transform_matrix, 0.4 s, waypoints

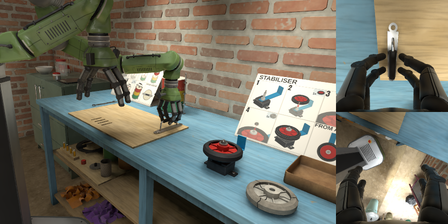R 368 -123 219, 2 4 -100, 93 -38 1, 126, tips 18 -74 147, 18 74 147, -18 74 147, -18 -74 147. L 583 175 53, 0 0 -100, -71 71 0, 27, tips 19 22 147, 18 -21 147, -18 -22 147, -18 22 147. Base. Camera 541 -819 396, 3 95 -29, 100 -2 4
right matrix: 0.377 0.926 0.024 0.368 0.925 -0.378 0.042 -0.123 0.048 0.006 -0.999 0.219; gripper: 0.126; thumb: 0.018 -0.074 0.147; index: 0.018 0.074 0.147; middle: -0.018 0.074 0.147; ring: -0.018 -0.074 0.147
left matrix: -0.708 -0.706 -0.005 0.583 -0.706 0.708 0.002 0.175 0.002 0.005 -1.000 0.053; gripper: 0.027; thumb: 0.019 0.022 0.147; index: 0.018 -0.021 0.147; middle: -0.018 -0.022 0.147; ring: -0.018 0.022 0.147
base: 0.000 0.000 0.000

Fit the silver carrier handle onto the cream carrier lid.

right matrix: 0.377 0.926 0.025 0.368 0.925 -0.378 0.042 -0.123 0.048 0.007 -0.999 0.219
left matrix: -0.708 -0.706 -0.002 0.583 -0.706 0.708 0.001 0.175 0.001 0.002 -1.000 0.042; gripper: 0.028; index: 0.018 -0.022 0.147
